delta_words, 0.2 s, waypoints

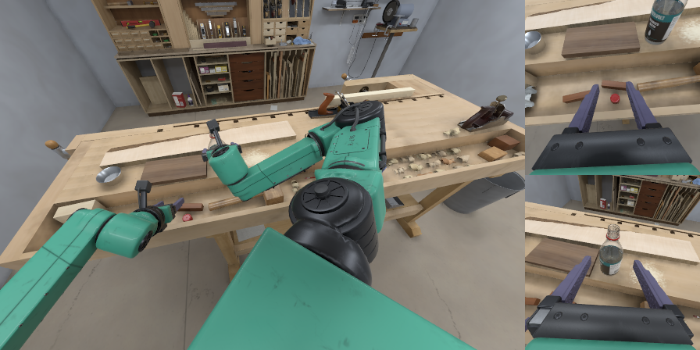R -143 386 450, -31 50 81, 94 0 35, 80. L -288 477 294, -16 67 72, 98 0 22, 50. Camera 1483, 0 76 65, 100 0 0

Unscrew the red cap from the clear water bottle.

R near 1 L right 1 near 1
